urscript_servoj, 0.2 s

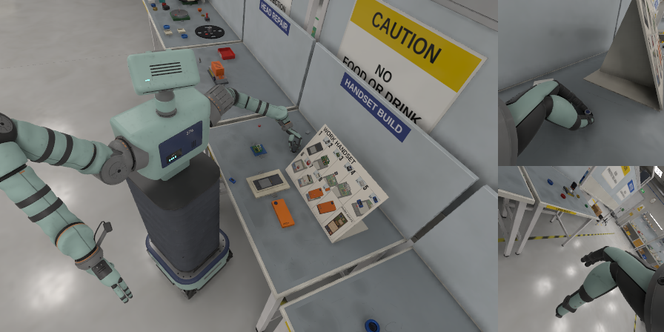R joints 20 147 -51 142 32 -5 98, 307 -411 209, 0 0 -100, 100 0 0, 81, tips 13 -10 103, 18 89 104, 3 90 105. L joints -35 45 31 87 127 -51 -1, 249 581 12, 41 -57 -71, -81 -58 0, 4, tips 14 -26 105, 13 -49 106, 5 -37 58. Torso joints 270. Base. Camera 706 -397 1041, -40 52 -75, 74 67 8
servoj([0.3471, 2.5642, -0.8866, 2.4701, 0.5508, -0.0883, 1.7089]) # right
rq_move(0) # right
set_thumb([0.013, -0.010, 0.103]) # right
set_index([0.018, 0.089, 0.104]) # right
set_middle([0.003, 0.090, 0.105]) # right
servoj([-0.6070, 0.7845, 0.5493, 1.5159, 2.2241, -0.8855, -0.0214]) # left
rq_move(241) # left
set_thumb([0.014, -0.026, 0.105]) # left
set_index([0.013, -0.049, 0.106]) # left
set_middle([0.005, -0.037, 0.058]) # left
set_torso([0.270])
set_base([0.000, 0.000, 0.0000])

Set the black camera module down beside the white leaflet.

rq_move(240) # left
set_thumb([0.014, -0.025, 0.105]) # left
set_index([0.013, -0.050, 0.106]) # left
